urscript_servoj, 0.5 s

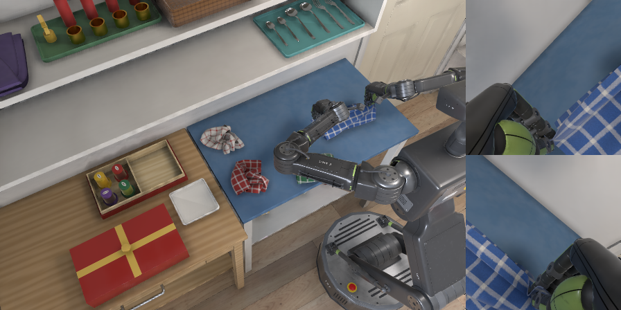R joints 76 44 -86 123 -142 81 -101, 472 -120 903, 8 1 -100, 100 5 8, 0, tips 13 38 125, 21 51 126, 4 50 126, -12 47 121, -28 49 109. L joints 81 42 -91 117 42 -69 70, 492 96 900, 7 -3 -100, -97 24 -8, 0, tips 12 -40 125, 20 -50 125, 4 -49 125, -12 -47 122, -27 -49 109. Torso joints 388. Base. Camera -269 856 2206, 50 -21 -84, -45 -89 -4
servoj([1.3287, 0.7681, -1.4926, 2.1519, -2.4709, 1.4179, -1.7687]) # right
rq_move(255) # right
set_thumb([0.013, 0.038, 0.125]) # right
set_index([0.021, 0.051, 0.126]) # right
set_middle([0.004, 0.050, 0.126]) # right
set_ring([-0.012, 0.047, 0.121]) # right
set_little([-0.028, 0.049, 0.109]) # right
servoj([1.4123, 0.7403, -1.5846, 2.0486, 0.7402, -1.1979, 1.2254]) # left
rq_move(255) # left
set_thumb([0.012, -0.040, 0.125]) # left
set_index([0.020, -0.050, 0.125]) # left
set_middle([0.004, -0.049, 0.125]) # left
set_ring([-0.012, -0.047, 0.122]) # left
set_little([-0.027, -0.049, 0.109]) # left
set_torso([0.388])
set_base([0.000, 0.000, 0.0000])

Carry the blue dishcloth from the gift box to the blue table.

servoj([1.3053, 0.7341, -1.5037, 1.9834, -2.4281, 1.3274, -1.8453]) # right
set_thumb([0.016, 0.056, 0.118]) # right
set_index([0.020, 0.040, 0.122]) # right
set_middle([0.004, 0.045, 0.123]) # right
set_little([-0.027, 0.050, 0.109]) # right
servoj([1.3930, 0.6626, -1.5992, 1.8468, 0.8213, -1.1144, 1.0987]) # left
set_thumb([0.017, -0.057, 0.119]) # left
set_index([0.020, -0.040, 0.122]) # left
set_middle([0.005, -0.045, 0.123]) # left
